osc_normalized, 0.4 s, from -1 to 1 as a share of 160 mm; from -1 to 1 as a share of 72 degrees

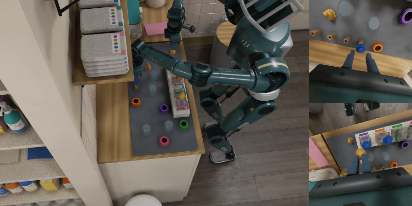R 421 -75 1078, 0 0 -100, -2 100 0, 10. L 616 41 1008, 8 0 -100, -1 100 0, 34. Base. Camera 627 984 2290, -6 -52 -85, -100 9 1

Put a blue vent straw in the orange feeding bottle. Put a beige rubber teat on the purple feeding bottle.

[-0.069, 0.126, -0.004, 0.003, 0.005, 0.000, 0.88, 0.000, 0.000, 0.000, 0.000, 0.000, 0.000, 0.38, 0.000, 0.000, 0.000]
